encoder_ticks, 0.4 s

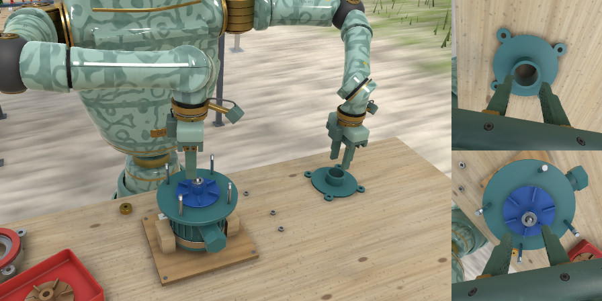R joints 108 15 -97 98 -113 103 -20, 447 -13 210, 0 0 -100, 94 -34 0, 42. L joints 102 79 -113 112 107 -84 -32, 401 417 79, 1 0 -100, 100 -1 1, 39. Torso joints 310. Base. Camera 1072 -221 720, -74 34 -58, 39 92 4
3280,2217,950,3157,765,3215,1815,42,3208,2952,757,3326,3261,1091,1680,39,310,0,0,2048

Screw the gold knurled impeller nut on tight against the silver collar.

3292,2385,967,3442,756,3223,1930,42,3208,2951,757,3326,3261,1091,1680,39,310,0,0,2048
